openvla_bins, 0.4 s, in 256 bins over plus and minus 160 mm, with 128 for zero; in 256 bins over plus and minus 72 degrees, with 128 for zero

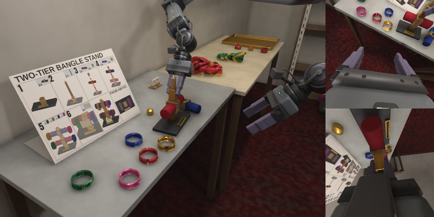R 41 -65 949, -25 96 -12, 91 20 -36, 26. L 259 34 727, -72 54 44, 19 -45 87, 88. Base. Camera 532, 1 -88 -47

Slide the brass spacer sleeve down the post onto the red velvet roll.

128 130 129 128 128 128 118 128 128 128 128 128 128 239 128 128 128
